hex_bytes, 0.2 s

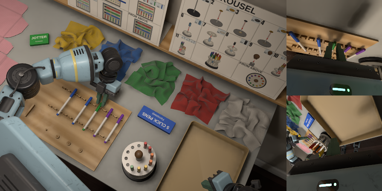R 201 993 141, -39 86 34, 44 50 -75, 0. L -170 1126 485, -26 86 -43, 87 2 -50, 14. Base. Camera 1163, 0 91 42, 100 0 0

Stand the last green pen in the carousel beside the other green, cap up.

800800800800800800FF2827800844800800800DFE800800800
